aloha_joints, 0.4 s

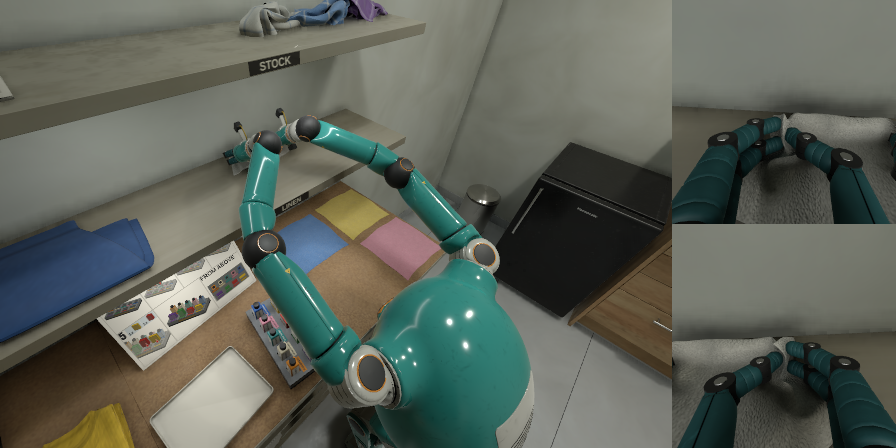R joints 137 35 -78 44 -112 63 -48, 805 -60 414, 85 3 -53, 4 -100 1, 2, tips 0 -10 143, 12 9 145, -12 9 145. L joints 138 38 -82 48 -112 65 -41, 798 80 414, 85 3 -53, 4 -100 1, 1, tips 0 9 143, 12 -10 146, -12 -7 145. Torso joints 394. Base. Camera -28 435 949, 50 -51 -70, -68 -73 5
[2.410, 0.657, -1.437, 0.839, -1.949, 1.133, -0.713, 0.00, 0.000, 0.009, 0.143, 0.012, -0.010, 0.146, -0.012, -0.007, 0.145, 2.384, 0.610, -1.368, 0.767, -1.950, 1.094, -0.836, 0.02, 0.000, -0.010, 0.143, 0.012, 0.009, 0.145, -0.012, 0.009, 0.145, 0.394, 0.000, 0.000, 0.000]

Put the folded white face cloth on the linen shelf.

[2.403, 0.666, -1.437, 0.845, -1.947, 1.131, -0.716, 0.11, 0.000, 0.017, 0.146, 0.012, -0.016, 0.147, -0.012, -0.016, 0.147, 2.380, 0.616, -1.366, 0.762, -1.947, 1.091, -0.847, 0.12, 0.000, -0.017, 0.146, 0.012, 0.017, 0.147, -0.012, 0.017, 0.147, 0.394, 0.000, 0.000, 0.000]
